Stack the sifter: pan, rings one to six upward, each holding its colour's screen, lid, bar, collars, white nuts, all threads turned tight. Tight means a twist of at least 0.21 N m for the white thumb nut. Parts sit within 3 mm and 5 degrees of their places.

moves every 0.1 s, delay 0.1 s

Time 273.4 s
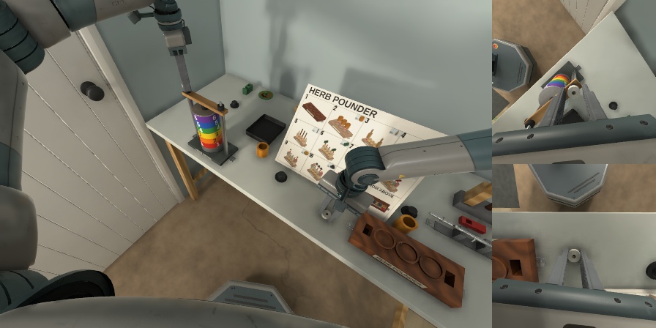C552 R566655318500600500431500572026e640550299 L450593407500600500455500589037e396530340 E508552

L500499499
hold
hold
L499499499500504500496
L500499499500524500500
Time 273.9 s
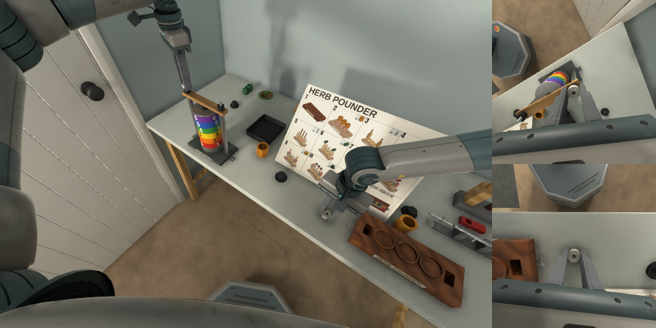C552 R566655318500600500431500572026e640551299 L450593407500600500449500586026e396530340 E508552

L500499499500546500500
L500499499500562500500
L500499499500567500500e503504502
L499499499500569500500
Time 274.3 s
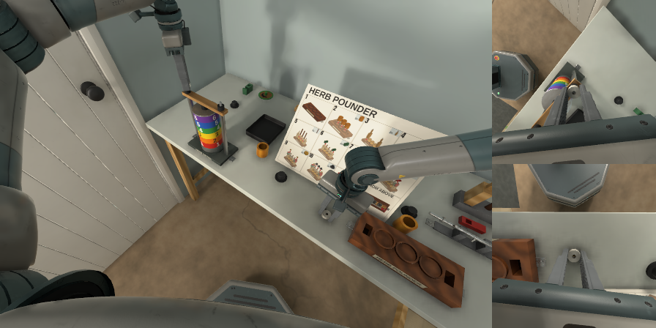C552 R566655318500600500431500572026e640550299 L450593407500600500502500600026e396531340 E508552

L499499499500569500500
L499499499500569500500
L500499499500569500500
L500499499500569500500
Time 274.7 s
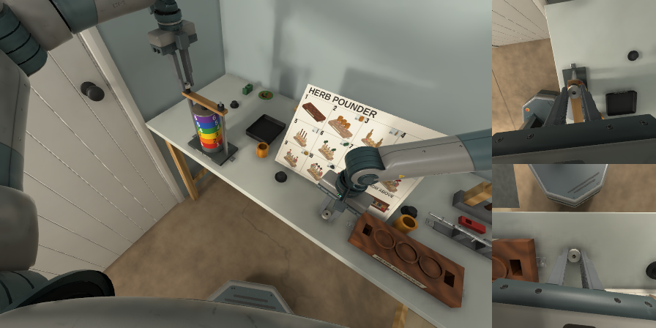C552 R566655318500600500431500572026e640551299 L450593407500600500576500565026e396533341 E508552

L500499499500569500500
L500499499500569500500e503501501
L500499499500569500500
L500499499500570500500
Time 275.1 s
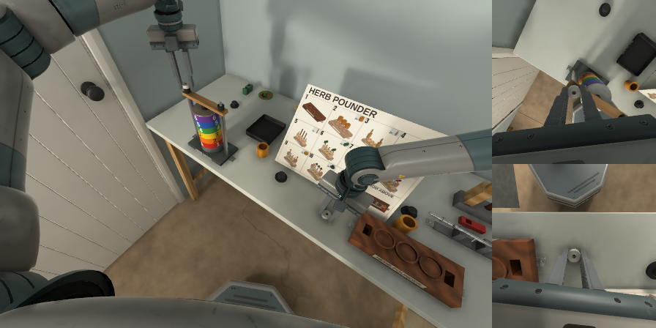C552 R566655318500600500431500572026e640551299 L450593407500600500599500486026e396533341 E508552

L500499499500570500500
L500499499500569500500
L500499499500569500500
L500499499500569500500
